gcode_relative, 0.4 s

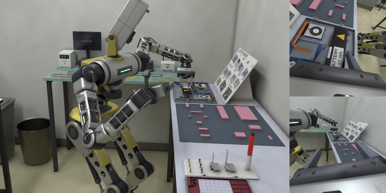R 367 -81 1008, -22 97 -8, 90 23 36, 110. L 207 500 858, 40 -64 -65, -85 -53 0, 55. Base. Camera 1055 -1197 1415, -54 78 -32, 82 57 2

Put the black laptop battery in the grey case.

T2 G91 G1 X-23.2 Y13.9 Z-15.1 A0.0 B0.0 C0.0 S49.4
